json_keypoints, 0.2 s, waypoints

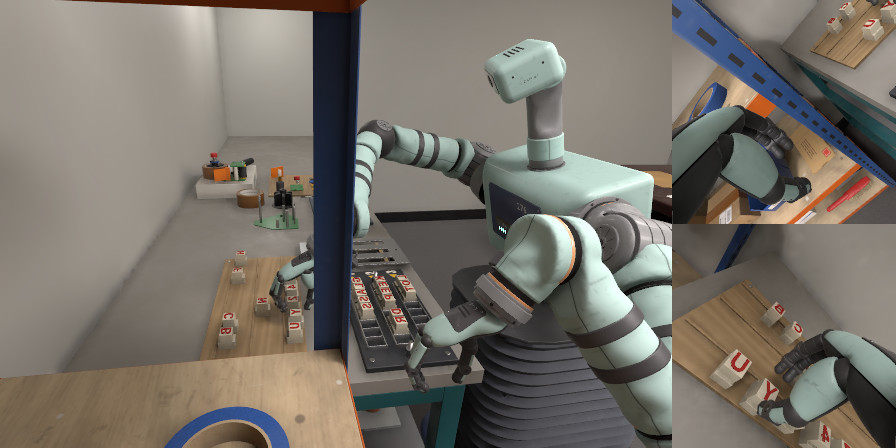R 616 65 49, 0 -1 -100, 100 -8 0, 32, tips 12 17 105, 18 62 105, 4 62 105. L 448 349 121, 0 0 -100, -100 0 0, 34, tips 13 -16 104, 18 -63 106, 4 -63 105. Base. Camera 637 689 470, -14 -92 -37, -99 15 2
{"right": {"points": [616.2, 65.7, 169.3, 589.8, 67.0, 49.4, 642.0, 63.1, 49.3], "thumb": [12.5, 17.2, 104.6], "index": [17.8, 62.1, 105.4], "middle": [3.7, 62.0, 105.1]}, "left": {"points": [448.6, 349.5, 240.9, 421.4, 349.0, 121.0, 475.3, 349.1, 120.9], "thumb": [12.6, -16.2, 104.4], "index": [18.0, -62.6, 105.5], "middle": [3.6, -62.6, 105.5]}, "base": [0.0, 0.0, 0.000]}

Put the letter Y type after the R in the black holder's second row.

{"right": {"points": [615.6, 65.7, 155.6, 594.2, 66.2, 35.7, 636.2, 63.7, 35.5], "thumb": [12.4, 22.6, 104.6], "index": [17.8, 57.7, 105.4], "middle": [3.7, 57.7, 105.1]}, "left": {"points": [448.4, 349.6, 241.0, 421.1, 349.1, 121.0, 475.1, 349.2, 120.9], "thumb": [12.7, -15.8, 104.5], "index": [17.9, -62.3, 105.5], "middle": [3.6, -62.7, 105.4]}}
